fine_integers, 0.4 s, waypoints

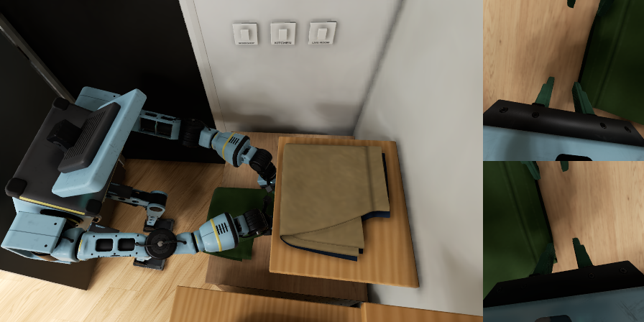R 779 -35 658, 39 29 -87, 91 -1 41, 36. L 787 99 659, 41 -23 -88, -91 1 -42, 36. Base. Camera 795 -425 1817, -15 50 -86, 99 11 -10
77909,-3481,65770,20343,21486,7549,3580,78670,9912,65854,-20048,21235,-6905,3597,0,0,0

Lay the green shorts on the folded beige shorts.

77601,-3673,68437,20122,21190,7525,3880,78327,9790,68030,-19838,21122,-6942,3997,-3,-3,-1
